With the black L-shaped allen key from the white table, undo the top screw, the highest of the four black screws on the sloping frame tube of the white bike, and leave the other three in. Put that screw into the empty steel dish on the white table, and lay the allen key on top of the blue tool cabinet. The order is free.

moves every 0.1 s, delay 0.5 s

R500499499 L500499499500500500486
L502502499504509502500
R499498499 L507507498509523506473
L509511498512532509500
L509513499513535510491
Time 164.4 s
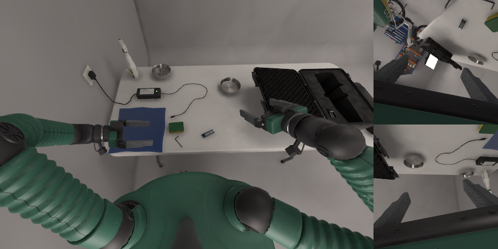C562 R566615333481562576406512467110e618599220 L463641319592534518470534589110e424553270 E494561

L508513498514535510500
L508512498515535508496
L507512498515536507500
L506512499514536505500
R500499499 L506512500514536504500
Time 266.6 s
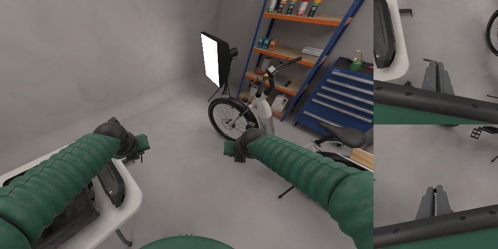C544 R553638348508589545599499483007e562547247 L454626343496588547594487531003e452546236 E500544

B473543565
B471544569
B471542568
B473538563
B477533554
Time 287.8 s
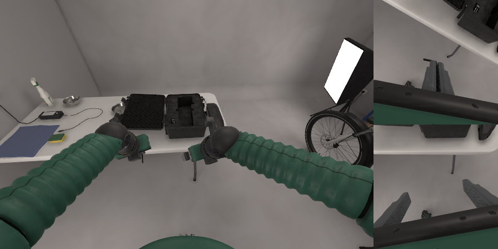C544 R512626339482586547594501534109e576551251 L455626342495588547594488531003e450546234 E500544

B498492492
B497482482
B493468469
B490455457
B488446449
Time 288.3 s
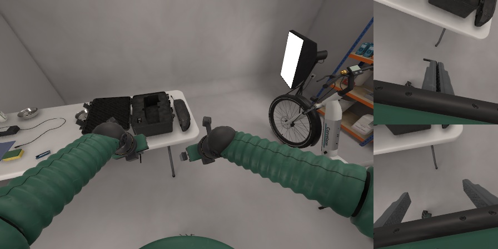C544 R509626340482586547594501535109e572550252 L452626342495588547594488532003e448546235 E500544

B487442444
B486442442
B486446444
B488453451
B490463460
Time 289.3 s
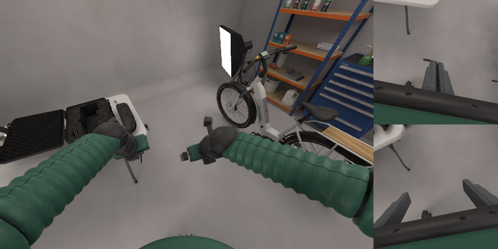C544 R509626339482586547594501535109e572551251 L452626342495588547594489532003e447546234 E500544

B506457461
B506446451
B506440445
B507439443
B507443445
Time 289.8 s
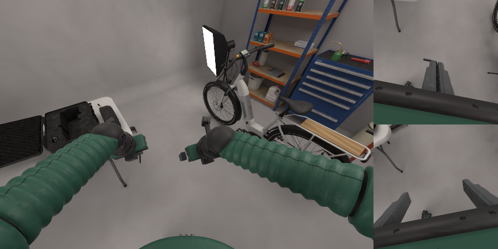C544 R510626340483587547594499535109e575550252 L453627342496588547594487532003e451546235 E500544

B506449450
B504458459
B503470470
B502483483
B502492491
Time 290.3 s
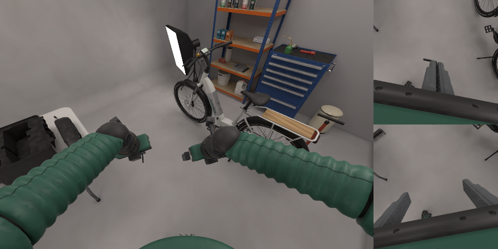C544 R512626339482586547594501534109e576551251 L455626342495588547594489531003e450546234 E500544

B506490488
B512478476
B518465464
B523454453
B526447446
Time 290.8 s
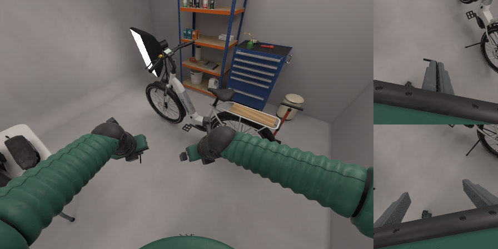C544 R508626339482586547594501535109e570550251 L451626342495588547594489532003e446546234 E500544

B527445443
B526447443
B524452447
B521460455
B516470466
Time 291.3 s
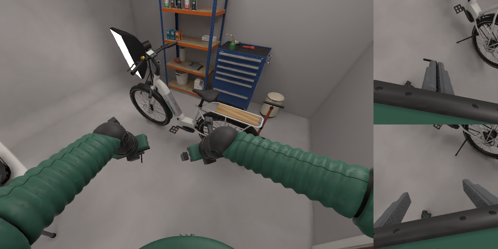C544 R513626340484587547594499534109e580551252 L456627342497588547594487531003e455546235 E500544

B510481478
B504492491
B504496497
B509493497
B516486495
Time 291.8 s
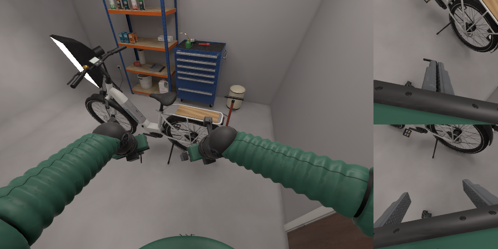C544 R510626339482586547594501535109e575551251 L453626342495588547594489532003e450546235 E500544

B522480492
B528475490
B533471487
B537467485
B542464484
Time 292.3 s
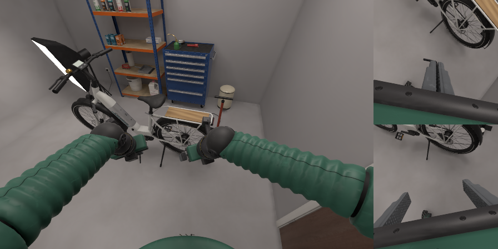C544 R510625340483586547594500535109e574550253 L453626342496588547594487531003e450546236 E500544

B546462483
B548459481
B550456480
B552455480
B553454479
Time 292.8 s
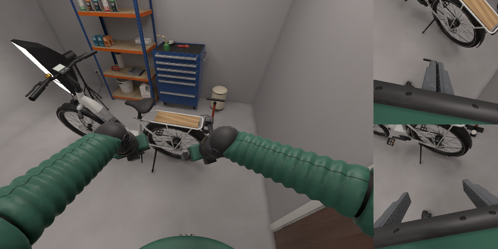C544 R511626340483586547594500534109e576551252 L454626342496588547594488531003e451546235 E500544

B553454479
B552454480
B551456480
B549458481
B546461482
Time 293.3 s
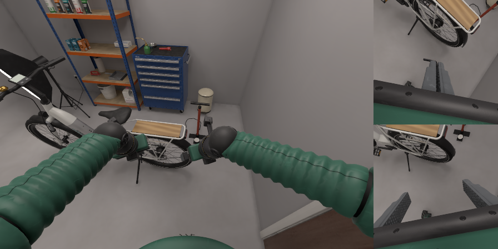C544 R511626340483587547594500534109e575551252 L454626342496588547594488531003e451546235 E500544

B542463484
B538467485
B533472487
B528476489
B522481492
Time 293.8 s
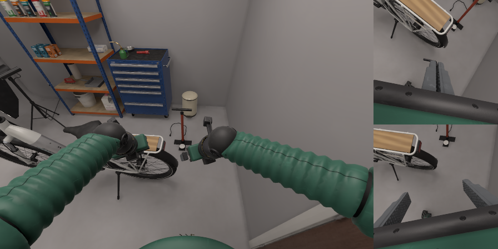C544 R510626339482587547594500535109e574551251 L453626342496588547594488532003e449546234 E500544

B516486494
B510492496
B504496498
hold
hold
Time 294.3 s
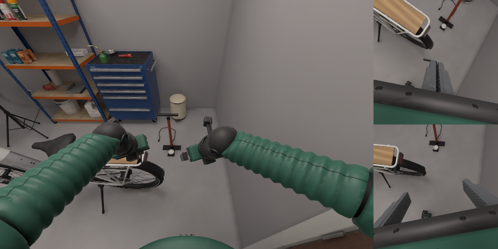C544 R510626339482587547594501535109e573551251 L453626342495588547594488532003e448546233 E500544

hold
hold
hold
hold
hold
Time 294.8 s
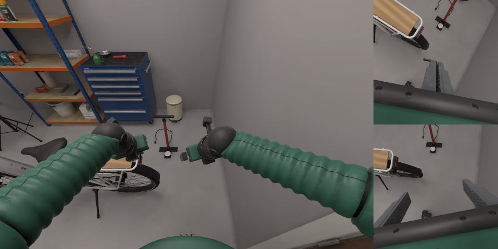C544 R510626339482587547594500535109e573550251 L453626342496588547594488532003e449546234 E500544

hold
hold
hold
Re497499497
Re491496493
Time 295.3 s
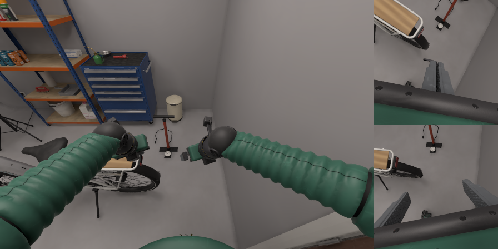C544 R510626340483587547594500534109e574551251 L453626342496588547594488531003e450546234 E500544

Re486495490
Re486495490
hold
hold
hold
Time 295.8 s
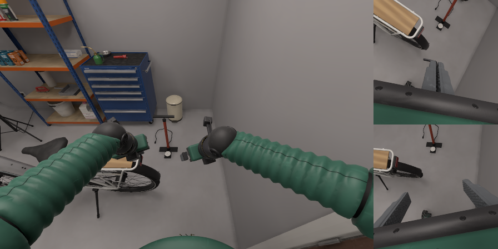C544 R510626340482586547594500535109e574550251 L453626342496588547594488531003e450546234 E500544

hold
Re494498496
Re489497492
Re487496492
Re487497493
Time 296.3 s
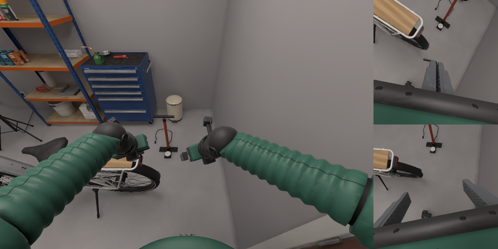C544 R510626340483587547594500535109e569549248 L453626342496588547594488531003e450546235 E500544

hold
hold
hold
B502499500
B510498499
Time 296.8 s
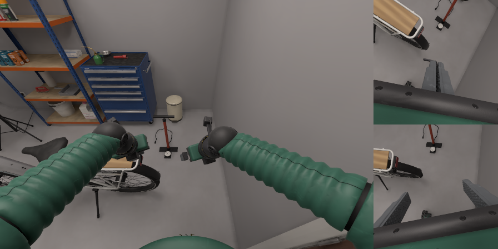C544 R510626340483586547594500534109e566548245 L453626342496588547594488531003e450546235 E500544

B521496498
B531493497
B541490496
B549489495
B556488494
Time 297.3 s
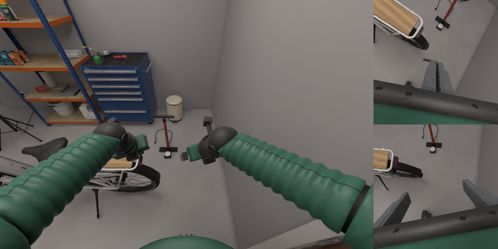C544 R510626340483586547594500534109e564547245 L453626342496588547594488531003e450546235 E500544

B560487493
B563486493
B564485493
B564485494
B561487494
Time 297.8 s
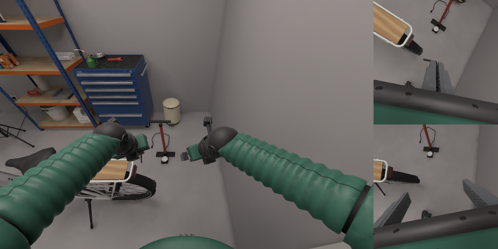C544 R511626340483586547594500534109e564547242 L453626342496588547594488531003e450546232 E500544

B556488494
B549489495
B541491496
B532493496
B522495497
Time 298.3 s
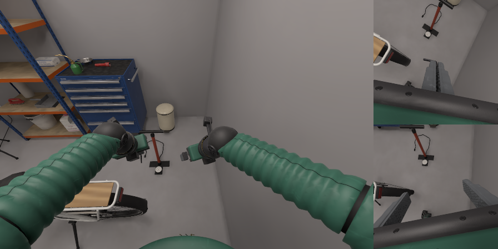C544 R510626340483587547594500534109e563547241 L453626342496588547594488531003e449546231 E500544

B511497499
B506499500
B512501499
B523501498
B535501497
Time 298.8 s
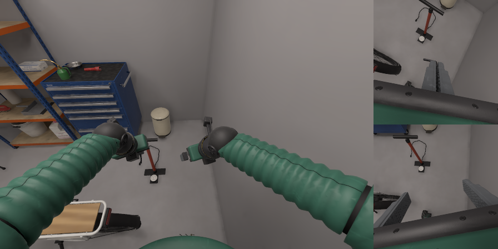C544 R510626339482587547594500534109e563547242 L453626341496588547594488532003e449546232 E500544

B545501496
B553501494
B559501494
B564501494
B565501494
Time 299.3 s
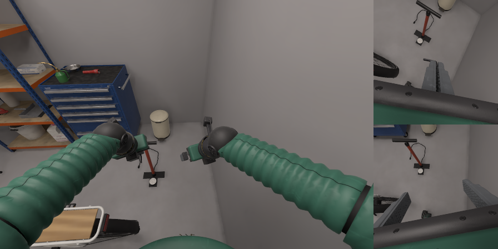C544 R510625341483586548594500535109e564547247 L453626343496588548594488531003e450546237 E500544

B564501494
B562501494
B557501494
B549501495
B540501496
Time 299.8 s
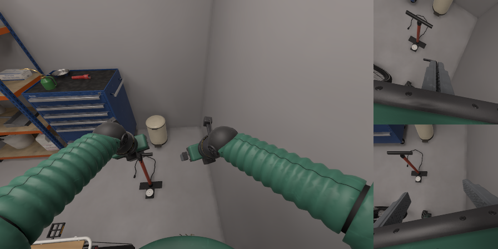C544 R510626340483586547594500534109e564547241 L453626342496588547594488531003e450546231 E500544

B530501497
B518500498
B508500499
B507502497
B517505491
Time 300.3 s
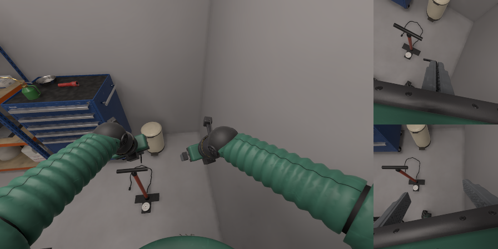C544 R510626339483587547594500534109e564547241 L453627341496588547594488532003e450546231 E500544

B530508485
B541510481
B550512477
B557514473
B561514471
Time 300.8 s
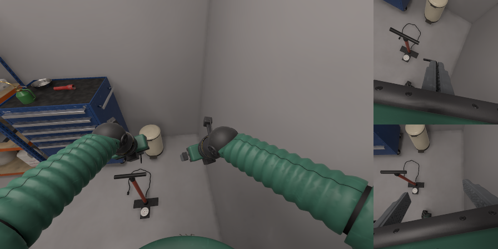C544 R510625340482586547594500534109e564547245 L453626342496588547594488531003e449546234 E500544

B562514470
B561514471
B557513473
B551512476
B542510480
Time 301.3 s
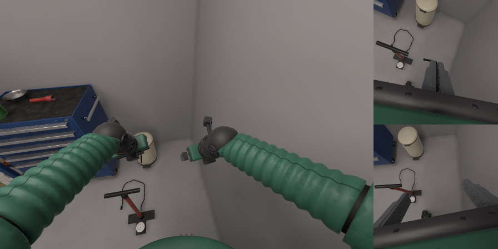C544 R510626340483586547594500534109e564547244 L453626342496588547594488531003e450546235 E500544

B531508484
B520505490
B509503496
B507504496
B514509492
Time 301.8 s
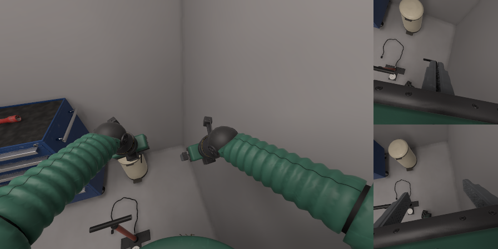C544 R511626339483587547594500534109e565547241 L453627342496588547594488532003e451546230 E500544

B525516486
B535522481
B544527477
B550530474
B554532471
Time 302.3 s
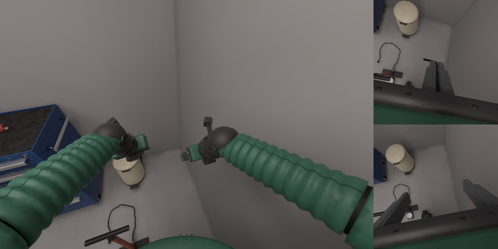C544 R510626340482586547594500534109e564547245 L453626342496588547594488531003e450546234 E500544

B554532471
B553531472
B549528474
B542525477
B534520481
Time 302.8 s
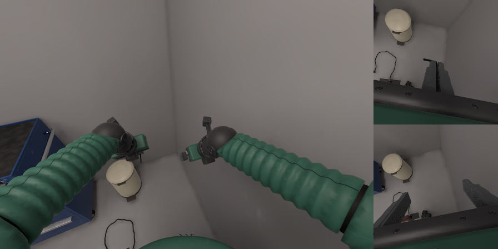C544 R510626340483586547594500534109e563547245 L453626342496588547594488531003e449546235 E500544

B524515487
B514509493
hold
hold
hold
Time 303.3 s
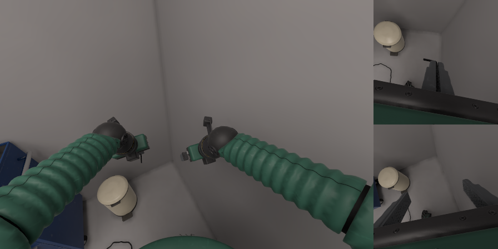C544 R511626339483587547594500534109e566547241 L454627341496588546594488532003e452546231 E500544

hold
hold
hold
hold
hold
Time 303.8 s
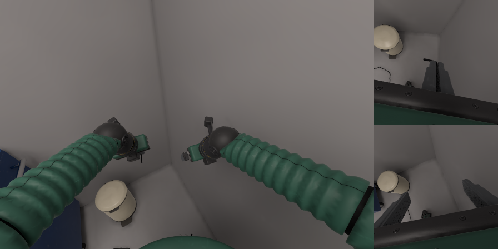C544 R511626339483587547594500534109e565547244 L454626342496588547594488531003e450546234 E500544

hold
hold
L473503506501495501500
L446507513502490502500
L432508515502487502500
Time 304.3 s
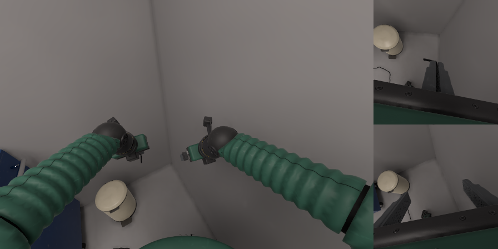C544 R510626340483587547594500534109e564547244 L453626342496588547594488532003e450546234 E500544

L431508514502486503500
L431508510502487503500
L431508506502487503500
L430507501502487503500
L430507496502487503500
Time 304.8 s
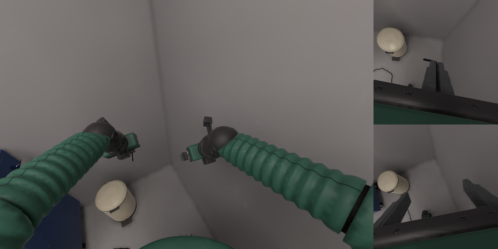C544 R510626340482586547594500534109e564547244 L443628345492588547592488537003e450546238 E500544

L430507492502488503500
L431507488501488503500
L431507484501488504500
L432506481501488504500
L434506476501489503500
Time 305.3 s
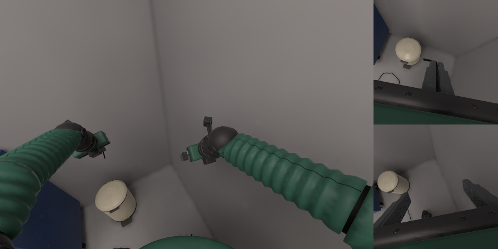C544 R510626340483586547594500534109e564547244 L404633349476586546580491559003e449547250 E500544

L436506472501489503500
L437506468500489503500
L439506466500489503500
L442506463500489503500
L444506459500489503500
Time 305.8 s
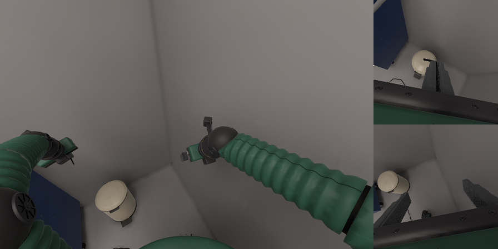C544 R510626339483586547594500534109e564547244 L369638342464584540567493574003e443549261 E500544

L446505456500490503500
L448505454500490503500
L451505451500490503500
L454505449499490503500
L456505447499490503500
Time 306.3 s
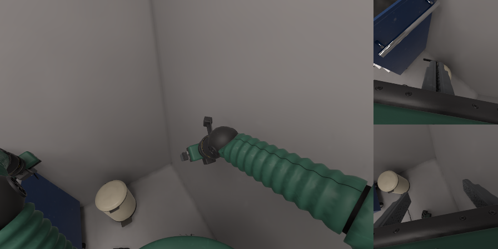C544 R511626339483587547594500535109e565547244 L340642328454582533553495585003e432553267 E500544

L457505446499490503500
L457504446500491502500
L461504450500492502500
L476502467500494502500
L492499487
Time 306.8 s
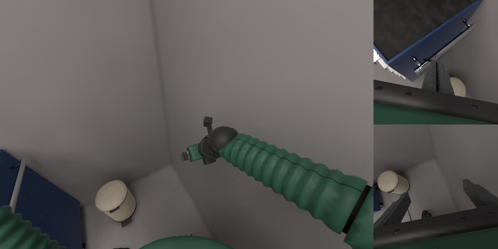C544 R511626340483587547594500535109e565547244 L311646301445580523536498593003e419559266 E500544

L501497499
hold
hold
hold
L484504504
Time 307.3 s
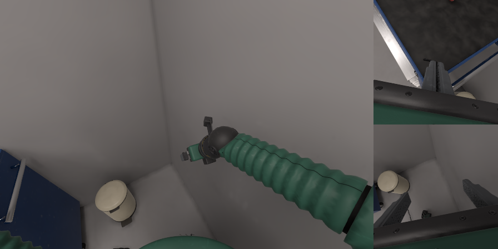C544 R511626340483587547594500535109e565547245 L293649279440579515523499597003e407565262 E500544

L468510509
L460514511
L460515511
L465515510
L472515508
